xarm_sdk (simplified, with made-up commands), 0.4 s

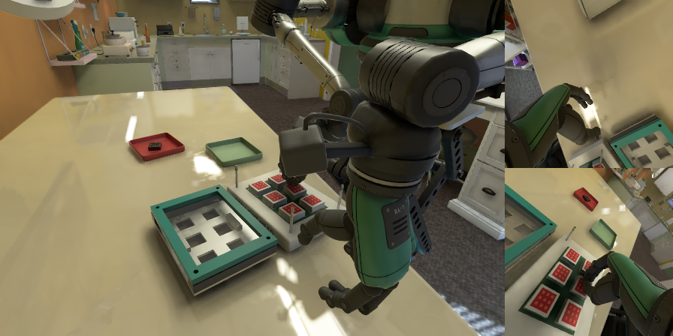R 396 -8 62, 0 0 -100, 0 -100 0, 0, tips 17 44 119, 22 54 122, 6 63 125, -10 40 64, -21 39 58. L 577 225 124, -3 -63 -77, -2 -77 63, 48, tips 15 -15 124, 23 -78 125, 7 -79 125, -10 -40 66, -21 -39 59. Base. Camera 780 372 380, -51 -72 -47, -82 58 1
right.set_servo_cartesian([396.3, -7.9, 61.9, 179.8, 0.0, 0.2])
right.set_gripper_position(0)
right.move_thumb(16.7, 43.7, 119.1)
right.move_index(22.2, 53.6, 122.1)
right.move_middle(6.4, 62.9, 124.5)
right.move_ring(-9.5, 40.3, 64.2)
right.move_little(-21.3, 39.0, 57.8)
left.set_servo_cartesian([576.8, 224.7, 124.1, 140.7, 0.6, -1.8])
left.set_gripper_position(429)
left.move_thumb(15.0, -15.1, 124.1)
left.move_index(23.5, -78.5, 125.2)
left.move_middle(6.7, -78.7, 125.3)
left.move_ring(-9.6, -39.9, 66.4)
left.move_little(-21.0, -39.3, 59.4)
base.move(0.0, 0.0, 0.0)

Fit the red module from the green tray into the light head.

right.set_servo_cartesian([396.4, -5.5, 61.0, 180.1, 0.0, 0.3])
right.move_thumb(17.2, 54.6, 114.9)
right.move_index(21.1, 48.0, 120.5)
right.move_middle(5.0, 47.6, 118.5)
right.move_ring(-9.5, 40.3, 60.2)
right.move_little(-20.3, 40.0, 54.8)
left.set_servo_cartesian([577.0, 224.9, 123.8, 140.6, 0.6, -1.8])
left.set_gripper_position(431)
left.move_thumb(14.3, -14.3, 124.1)
left.move_index(23.5, -78.6, 125.2)
left.move_middle(6.6, -79.2, 125.3)
left.move_ring(-9.9, -39.7, 65.8)
left.move_little(-20.8, -39.3, 59.5)
